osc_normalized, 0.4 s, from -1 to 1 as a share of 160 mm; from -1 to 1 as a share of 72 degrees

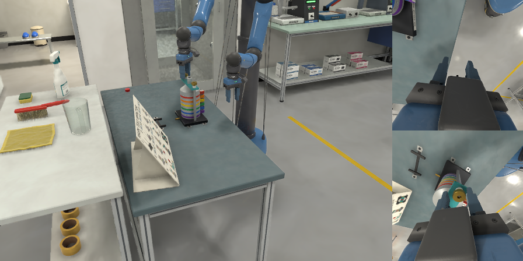R 647 71 237, 0 0 -100, -98 -19 0, 44. L 539 319 121, 0 0 -100, -91 40 1, 44. Base. Camera 1893 1248 822, -66 -58 -48, -65 76 -2

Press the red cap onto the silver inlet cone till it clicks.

[-0.001, -0.017, 0.105, -0.010, 0.001, 0.010, 0.07, 0.000, 0.000, 0.000, 0.000, 0.000, 0.000, 0.07, -0.002, -0.001, 0.000]
